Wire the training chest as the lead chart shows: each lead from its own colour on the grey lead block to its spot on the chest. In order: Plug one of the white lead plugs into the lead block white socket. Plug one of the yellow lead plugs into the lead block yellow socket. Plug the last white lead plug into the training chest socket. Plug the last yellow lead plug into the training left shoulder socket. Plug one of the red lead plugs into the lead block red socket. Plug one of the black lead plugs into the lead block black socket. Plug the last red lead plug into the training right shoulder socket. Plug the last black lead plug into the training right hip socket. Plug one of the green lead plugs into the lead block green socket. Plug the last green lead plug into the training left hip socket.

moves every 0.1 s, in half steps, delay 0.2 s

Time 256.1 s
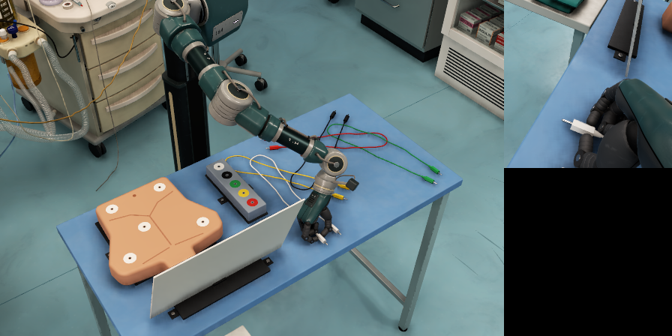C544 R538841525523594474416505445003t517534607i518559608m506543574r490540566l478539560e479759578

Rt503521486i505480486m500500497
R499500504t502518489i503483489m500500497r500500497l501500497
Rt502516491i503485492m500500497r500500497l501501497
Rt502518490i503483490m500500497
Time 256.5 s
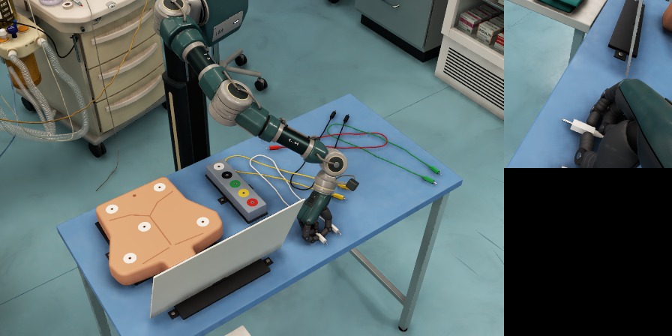C544 R538841525523594474417505445000t518536605i519558606m506543572r490540564l479539557e479759578

Rt502520488i503481488m500500497r500500497l500500498
Rt503521487i504480487m500500497r500500497l500500498
Rt503521486m500500497l500500498
Rm500500497r500501497l500501498
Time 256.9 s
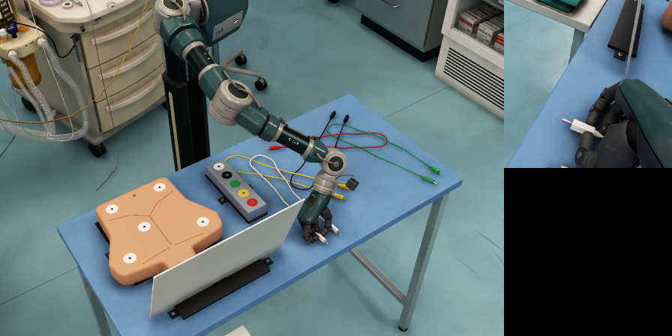C544 R538841526523594474417505445000t518536606i519558607m506543568r490540561l479540555e479759578

Rm500500497l500501498
hold
Rm500501499r500501499l500501499
hold
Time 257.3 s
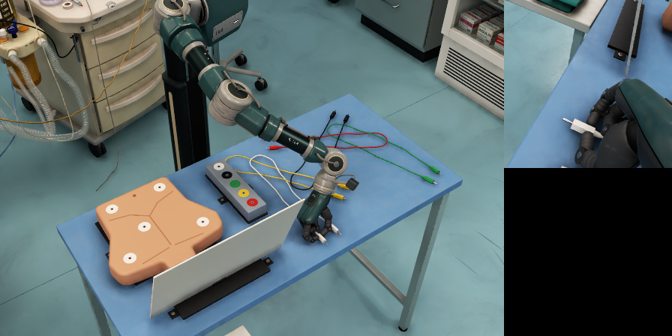C544 R538841526523594474417505445000t518536605i518558607m506544564r490541557l478541552e479759578

hold
R499494504m500501499r499502499
R498482503
R491458508503500502500
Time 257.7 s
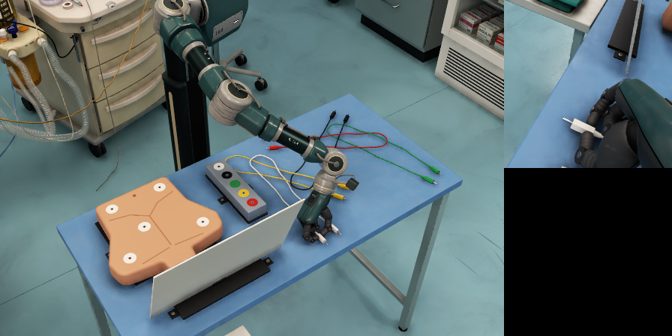C544 R538841526523594474417505445000t518536605i518558607m506544563r490542556l478542551e479759578

R481436519508500506500t502517489i504482488
R462422534519498514500t501512493i503486492m500501499r500501498l500501499
R444422548530496520500t501510494i503488493m500500499r500501499e453448466
R432430559537494525500t501513492i503486491e451452469
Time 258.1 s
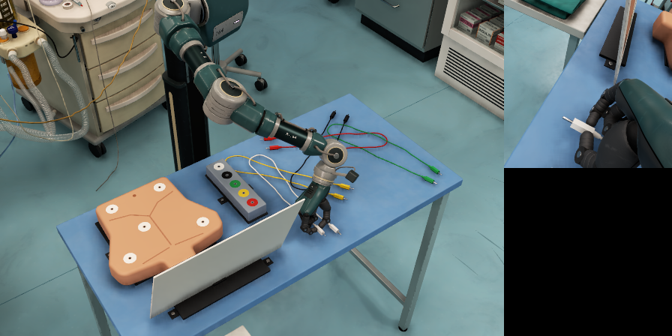C544 R536832528520595478417505445000t518536606i518558607m506545562r490543556l478542551e475754574

R425440564539494529500t501515491i501484489m500499501l500499500e458462476
R422450569542494531500t502518489i498483488r500500501e459474482
R422454569543494532500t503520487i502481486l501499501e471470486
R419462569542494534500t503521486i503480485e476458489
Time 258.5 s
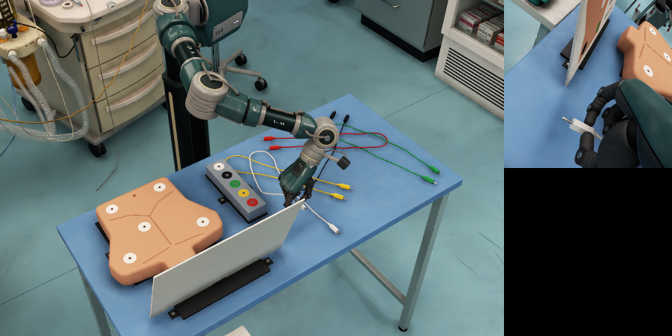C544 R522819540504600503418505443000t518536606i520558607m506545562r490544555l478542550e465744567

R418466571544492535500e486446492
R417470573544494535500
R418474574543494536500
R415482574544494538500
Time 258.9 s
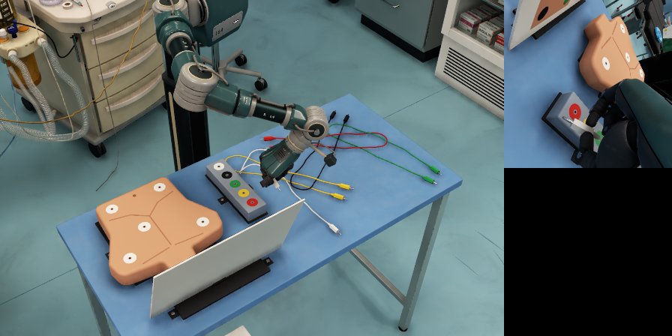C544 R504811556481593532420504441000t518536606i519558607m506545563r490544556l478542551e458736565

R415486574544494538500
R415490574543494539500e514456505
R417498575541494538500e520464507
R417510575541494538500e522490507
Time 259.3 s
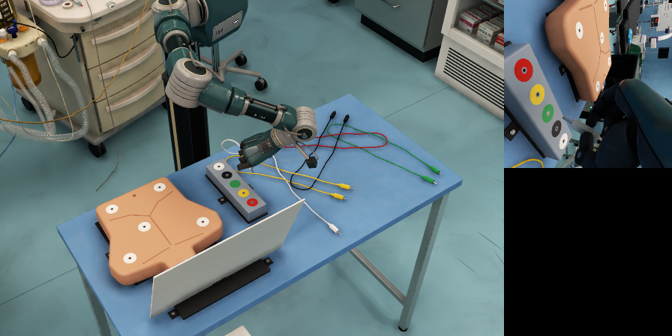C544 R487806571459572556421503438000t518536606i519558607m506545563r490544556l478542551e454732564

R421522571540494537500e519516504
R439532552529496529500e522534504
R465538531517498517500t503520487i504481487e518538503
R485526517t502515490i503485490m500501499r500500499l500501499e515524503
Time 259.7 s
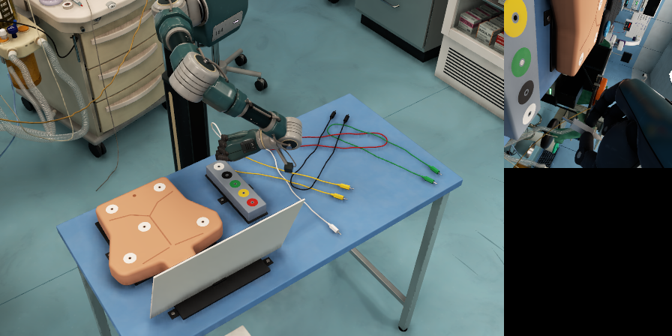C544 R470807586441541570424501435000t518536606i519558607m506545563r490544556l478542551e458728565

Rt501511493i502489493m500501498r500500498e504512501
R499500504500500500500t501509495i502491495m500501499r500500499
hold
Rm500499501l500500501
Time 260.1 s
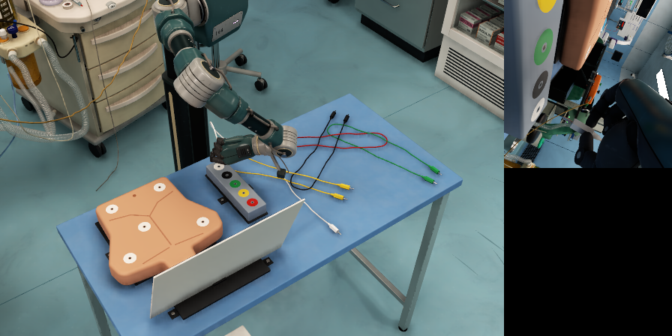C544 R467812589439534571424500435001t518535606i518557607m506546561r490544555l478542550e460733565

hold
hold
hold
hold
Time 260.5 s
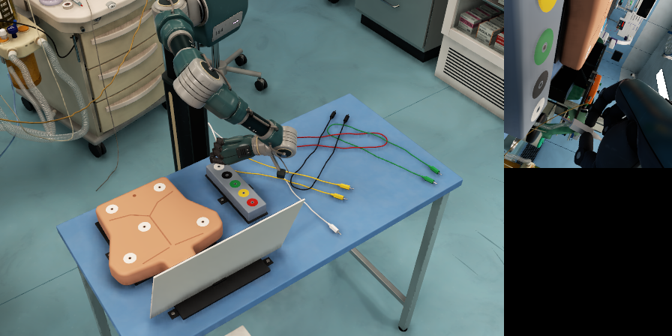C544 R466812589439534571424500435001t518535606i520557607m506545562r490544555l477543550e460733565

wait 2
R496516505
R492530507502500501500
R491534508503500502500
R494526508
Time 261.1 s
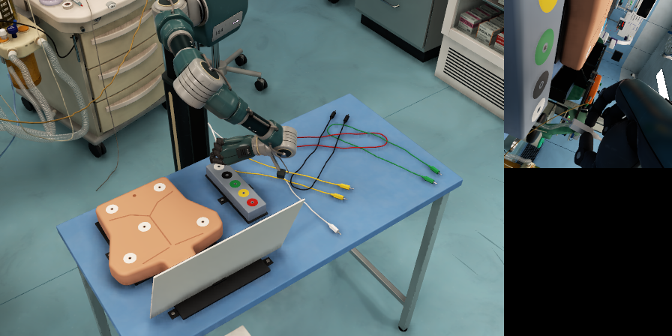C544 R466813589439534571424500435001t518535606i520557607m506545562r490544555l477543551e460734565

R495516506
hold
hold
R500498503
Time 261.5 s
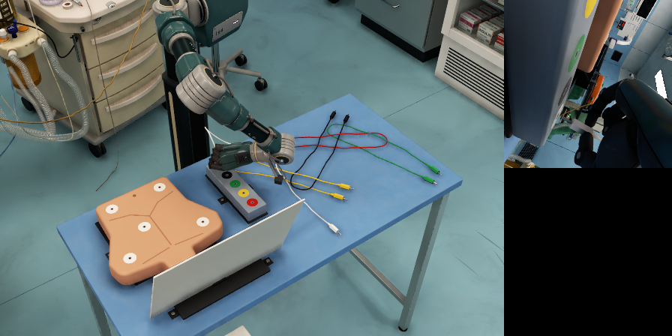C544 R465818590438532572424500435001t518535606i520557607m506545562r490544555l477543551e461738566

hold
hold
hold
R501498506
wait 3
